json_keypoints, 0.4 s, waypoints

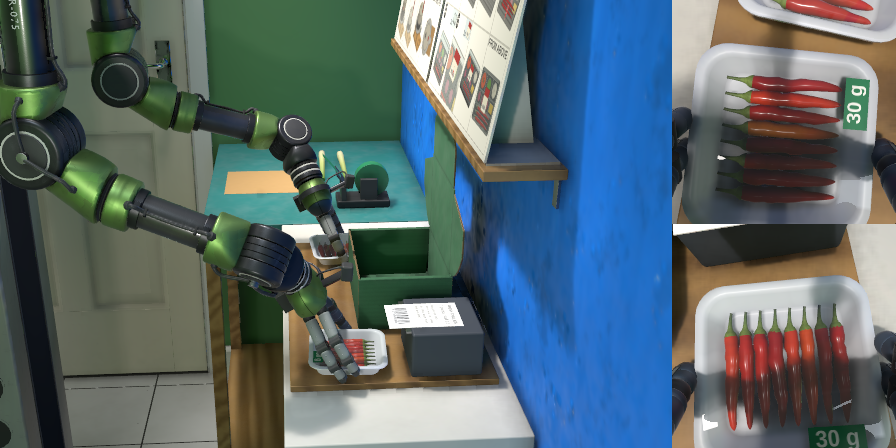R 479 -198 35, 52 -3 -86, -5 -100 0, 118, tips 0 -67 146, 12 68 147, -12 67 147. L 495 203 35, 39 3 -92, 8 -100 0, 118, tips 0 68 146, 12 -68 147, -12 -67 147. Base. Camera 395 -1361 724, 6 92 -38, 100 -6 0
{"right": {"points": [416.6, -194.5, 137.8, 482.4, -128.9, 35.3, 475.1, -266.5, 35.1], "thumb": [0.0, -67.4, 146.2], "index": [11.5, 67.8, 146.8], "middle": [-11.5, 67.3, 147.0]}, "left": {"points": [447.9, 198.6, 145.1, 500.6, 133.8, 34.7, 489.2, 271.4, 34.8], "thumb": [0.0, 67.6, 146.4], "index": [11.5, -67.7, 147.2], "middle": [-11.5, -67.4, 147.2]}, "base": [0.0, 0.0, 0.000]}

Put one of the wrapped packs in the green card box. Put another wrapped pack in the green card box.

{"right": {"points": [403.8, -195.1, 191.2, 469.2, -137.0, 88.6, 462.6, -259.8, 88.6], "thumb": [0.0, -56.7, 148.3], "index": [11.5, 58.0, 148.9], "middle": [-11.5, 58.6, 149.0]}, "left": {"points": [448.3, 198.7, 211.5, 500.3, 141.7, 101.0, 490.2, 264.0, 101.3], "thumb": [0.0, 57.5, 149.0], "index": [11.5, -57.8, 148.9], "middle": [-11.5, -57.5, 149.0]}, "base": [0.1, 0.0, 0.000]}
